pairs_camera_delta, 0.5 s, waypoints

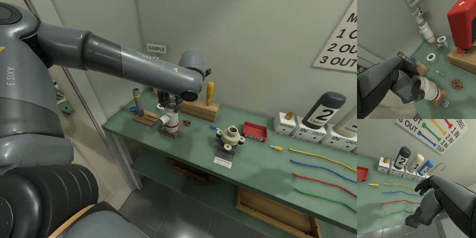R 442 81 288, 0 75 66, 85 -34 40, 74, tips 17 1 123, 28 92 125, 6 92 124, -13 40 67. L -29 -51 564, -2 76 65, 72 46 -52, 37, tips 17 -19 123, 26 -72 125, 6 -73 124, -13 -40 65. Base. Camera 484, 0 -75 -66

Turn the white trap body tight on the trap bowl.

R: position x=+0 y=+0 z=+0 grip=-1 thumb thumb_x=+0 thumb_y=+0 thumb_z=+0 index index_x=+0 index_y=+0 index_z=+0 middle middle_x=+0 middle_y=-1 middle_z=+0 ring ring_x=+0 ring_y=+0 ring_z=-1 | L: position x=+1 y=+2 z=+0 rotation rx=-1.1 ry=+45.0 rz=+38.9 grip=-16 thumb thumb_x=+3 thumb_y=-36 thumb_z=-12 index index_x=-2 index_y=+19 index_z=-5 middle middle_x=+0 middle_y=+18 middle_z=-6 ring ring_x=+0 ring_y=+0 ring_z=-6 | base forward=+0 left=+0 turn_left=+0.0
